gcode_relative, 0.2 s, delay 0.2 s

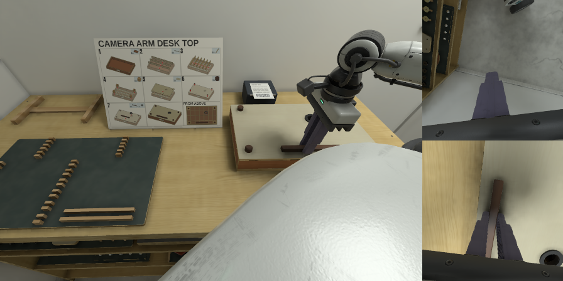R 210 -492 78, 1 0 -100, 76 -66 1, 15. L 336 368 160, 0 0 -100, -95 31 0, 0. Base. Head -42 46. Camera 130 -54 466, 52 -47 -72, -67 -74 0

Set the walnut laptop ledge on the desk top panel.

T1 G91 G1 X0.0 Y0.0 Z0.0 A0.0 B0.0 C0.0 S29.7
T2 G91 G1 X0.0 Y0.0 Z0.0 A0.0 B0.0 C0.0 S0.2
